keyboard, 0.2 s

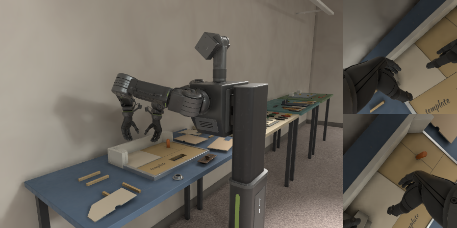R -142 418 1434, -54 68 -49, 46 73 50, 61, tips 13 3 105, 17 76 106, 4 76 105, -10 77 102, -23 78 91. L -220 388 1364, 49 76 -42, 61 -65 -46, 62, tips 13 -2 105, 17 -76 105, 4 -77 105, -11 -77 102, -24 -79 90. Base. Camera 527, 0 19 98, 100 2 0

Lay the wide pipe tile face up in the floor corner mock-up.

L> d21 r15 w7 i1 q5 j2
